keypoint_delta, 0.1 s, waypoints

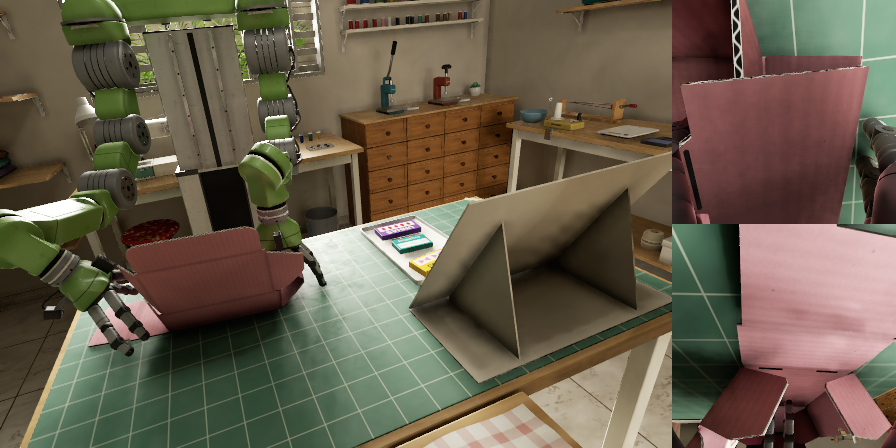R -408 426 594, 53 82 23, -40 0 92, 126, tips 18 -100 127, 18 101 129, -18 103 128, -18 -103 129. L -147 438 681, 1 100 -2, 98 -1 22, 126, tips 18 74 147, 18 -74 146, -18 -74 147, -18 74 147. Base. Camera 453, -4 41 91, 100 9 0

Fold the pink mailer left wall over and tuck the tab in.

R519506502497501497502502499t500499500i500501499m500499500r500501500 L493516500505491506523508510t500499500i500507504m500506502r500500500 B500500500
